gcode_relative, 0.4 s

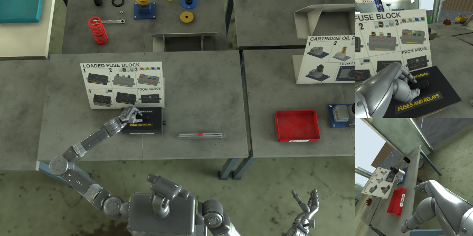R 174 -648 188, 95 20 -24, 12 -95 -30, 96, tips 15 -12 123, 21 106 124, 4 106 125, -13 107 122, -28 104 102. L 536 164 100, 5 -54 -84, -99 -11 1, 6, tips 14 -31 124, 15 -59 126, 7 -45 63, -10 -43 56, -22 -42 51. Base. Camera -64 -101 1783, 34 4 -94, 6 -100 -2

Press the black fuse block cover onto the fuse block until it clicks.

T2 G91 G1 X-0.5 Y-0.2 Z4.8 A0.0 B0.0 C0.0 S13.0
T2 M100 (thumb) 0.5 5.6 0.2
T2 M100 (index) -0.2 -7.7 0.2
T2 M100 (middle) 0.0 0.0 2.1
T2 M100 (ring) 0.2 1.4 1.2
